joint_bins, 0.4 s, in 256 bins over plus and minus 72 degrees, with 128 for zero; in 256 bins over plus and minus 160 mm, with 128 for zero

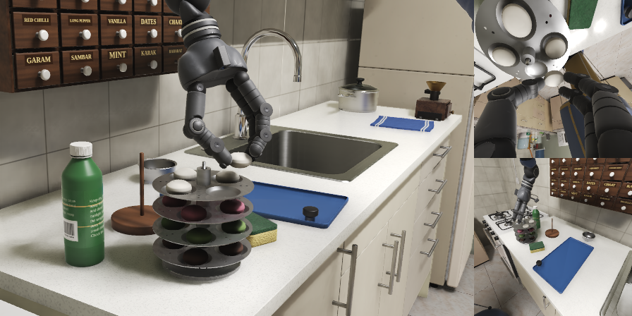R joints -35 139 38 120 -49 53 -48, 564 -213 1105, -36 28 -89, -80 -58 14, 29, tips 0 -26 176, 15 28 179, -15 22 177. Torso joints 641. Camera 501 608 1307, 7 -96 -25, -100 -9 4

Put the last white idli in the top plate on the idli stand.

117 129 137 125 125 123 129 23 128 128 128 128 128 128 128 128 128 128
